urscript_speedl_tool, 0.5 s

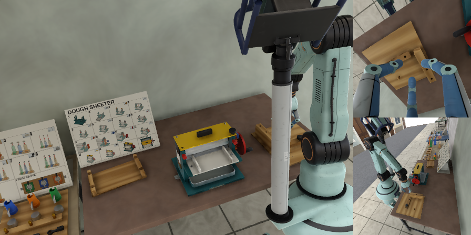R 416 810 1053, -2 100 -3, -77 1 63, 46, tips 0 -31 146, 27 15 147, -27 15 147. Base. Camera 978, -5 57 82, 100 10 0

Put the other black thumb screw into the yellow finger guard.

speedl(in_tool([-0.088, -0.055, 0.049, 0.00, -0.02, -0.70]), a=5)
rq_move(174)
set_thumb([0.000, 0.000, 0.000])
set_index([0.000, 0.000, 0.000])
set_middle([0.000, 0.000, 0.000])
set_base([0.000, 0.000, 0.000])
